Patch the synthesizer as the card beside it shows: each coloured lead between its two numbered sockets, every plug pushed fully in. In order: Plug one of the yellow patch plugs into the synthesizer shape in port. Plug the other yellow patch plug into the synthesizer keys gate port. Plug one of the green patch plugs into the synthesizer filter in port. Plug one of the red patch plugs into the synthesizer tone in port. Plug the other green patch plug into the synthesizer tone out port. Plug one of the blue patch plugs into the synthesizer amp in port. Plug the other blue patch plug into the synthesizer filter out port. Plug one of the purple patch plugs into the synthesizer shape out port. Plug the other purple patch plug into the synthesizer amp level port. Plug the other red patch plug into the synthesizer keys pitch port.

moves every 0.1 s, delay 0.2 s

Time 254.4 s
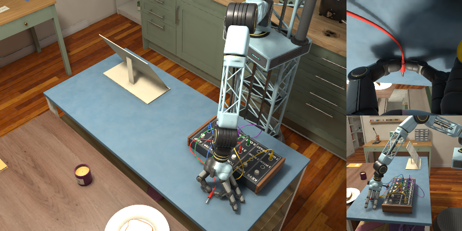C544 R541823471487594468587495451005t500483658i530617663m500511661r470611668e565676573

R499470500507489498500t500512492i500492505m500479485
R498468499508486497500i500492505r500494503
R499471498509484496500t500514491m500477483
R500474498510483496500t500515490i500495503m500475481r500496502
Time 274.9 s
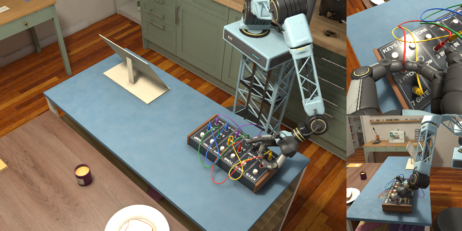C544 R592800496430569484478501598000t500487656i530598675m500508658r470597675e607664572

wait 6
R501505499i500499500
R501502499t500509498i500503498m500483493r500502499
R501501499t500492511i500515491m500505509r500506497
R501499499t500474516i500520488m500530517r500521487
R502499499t500467515i500519487m500533514r500522486
R505496501t500473509i500513490m500533509r500520486
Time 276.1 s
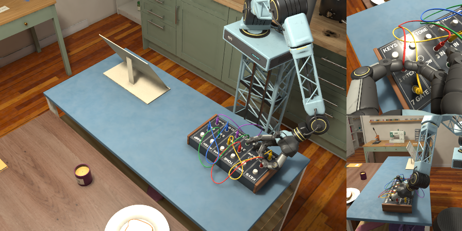C544 R593800496430569484478501598014t500479665i530611668m500517668r470604671e607663573

R513490504t500486503i500508493
R518486505m500511502
R520485504
R519485504t500500499m500501500
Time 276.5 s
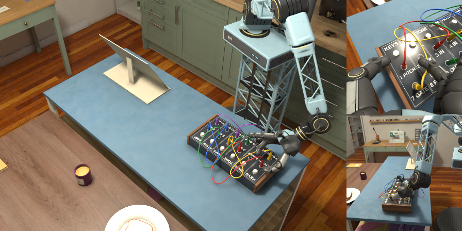C544 R596797497430569484478501598072t500453676i530623658m500548677r470623658e609661574

R514486503m500497499
R509485502m500496499
R508480502
R510472503m500498500
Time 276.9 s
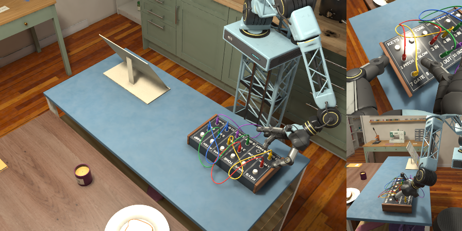C544 R603791498430569484478501598073t500453674i530624657m500549677r470624657e611658577

R512466505
R513464507m500499500
R512463509
R510463512
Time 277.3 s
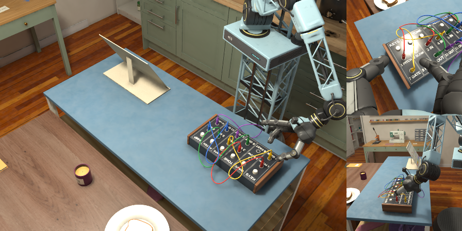C544 R607779500430569483478501598070t500453674i530624657m500546677r470624657e612650583

R508463514
R508464516
R508464517
R507465517
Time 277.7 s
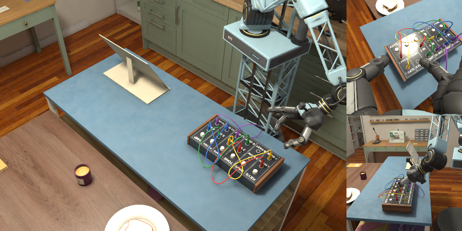C544 R611764505430569483478501597070t500453674i530624657m500546677r470624657e612640592

R505470515
R504476512
R503484508
R502489505
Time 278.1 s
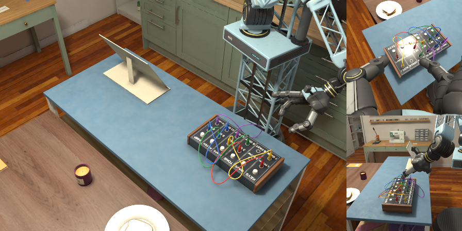C544 R614751512430569483478501597070t500453674i530624657m500546677r470624657e612632600

hold
hold
hold
hold
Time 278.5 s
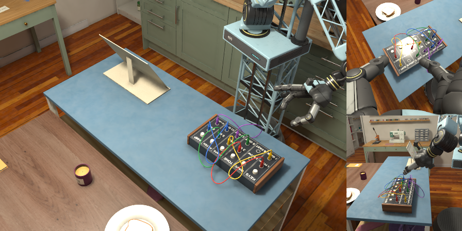C544 R615747514430569484478501598070t500453674i530624657m500546677r470624657e612630602

hold
hold
hold
hold
